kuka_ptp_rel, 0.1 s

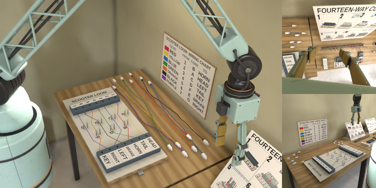R joints 37 39 99 -7 38 -20, 665 -517 277, 1 -11 -99, -22 -97 10, 96. Torso joints 226. Camera 28 -967 1029, 42 69 -59, 87 -49 4

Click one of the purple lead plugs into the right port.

PTP_REL {A1 -1.48, A2 -0.74, A3 1.84, A4 -3.48, A5 -1.66, A6 7.60}
GRIP(55.6)
